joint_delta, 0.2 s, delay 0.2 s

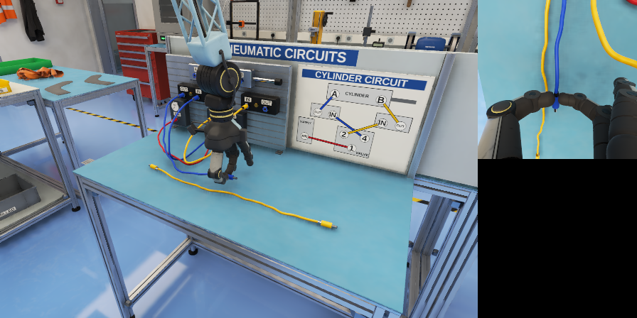R joints 29 55 -1 108 -5 15 -26, 593 -314 839, 1 -4 -100, 100 2 1, 4, tips 0 -16 157, 30 109 170, 0 11 159, -30 104 171. Torso joints 655. Base. Camera -16 -624 1268, 80 36 -48, 41 -91 -1

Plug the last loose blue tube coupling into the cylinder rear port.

R520369504604493531485496t500524484i500491504m500464471r500491505 B500500500
